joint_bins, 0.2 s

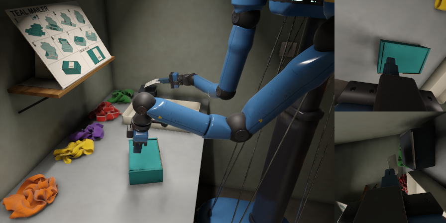R joints 82 3 84 80 -48 2, 311 -711 972, 81 -56 -16, -15 6 -99, 0. L joints -21 31 80 10 -100 15, 596 -22 986, 11 -23 -97, -16 -96 21, 0. Torso joints 756. Base. Camera 703 695 1548, -26 -83 -48, -96 29 1

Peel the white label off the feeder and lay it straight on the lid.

104 116 139 130 152 129 0 128 127 129 128 127 128 1 128 128 128 128
